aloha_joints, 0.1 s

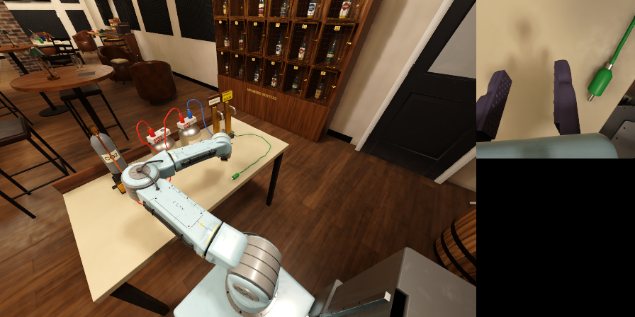R joints -18 78 -88 115 86 70 110, 514 -322 877, 33 -44 -83, -81 -59 0, 44. Torso joints 474. Base. Camera -2 124 1469, 52 -54 -67, -72 -70 0
[-0.319, 1.360, -1.539, 2.014, 1.499, 1.230, 1.914, 0.61, 0.474, 0.000, 0.000, 0.000]

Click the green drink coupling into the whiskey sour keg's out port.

[-0.297, 1.381, -1.542, 2.000, 1.333, 1.253, 2.175, 0.61, 0.474, 0.000, 0.000, 0.000]
